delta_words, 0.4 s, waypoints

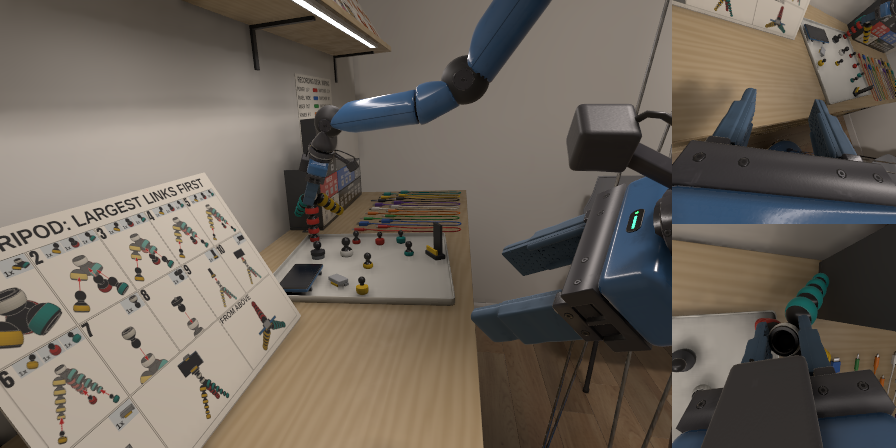R -89 216 1103, -32 88 35, 7 -35 93, 33. L 126 143 295, -47 50 73, 59 -43 68, 60. Base. Camera 1167, -2 26 96, 100 8 0

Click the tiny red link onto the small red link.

R right 39 up 53 near 16 tipaway 0 close 33 L left 2 away 1 tipaway 0 B500500500
